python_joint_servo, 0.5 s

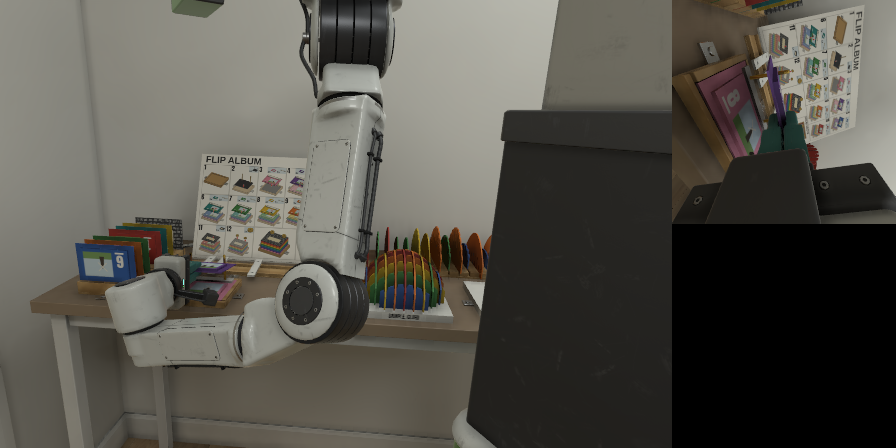R joints -153 29 122 87 -115 -67 16, 643 178 48, 83 -55 -12, 10 -7 99, 7. Torso joints 489. Base. Camera -217 330 372, 84 -49 -25, -49 -87 4
arm.servo_j([-2.667, 0.499, 2.134, 1.522, -2.001, -1.174, 0.284])
arm.gripper.move(0.007)
torso.move(0.489)
base.move(0.000, 0.000, 0.000)

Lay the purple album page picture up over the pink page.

arm.servo_j([-2.666, 0.485, 2.139, 1.477, -2.005, -1.184, 0.323])
arm.gripper.move(0.000)
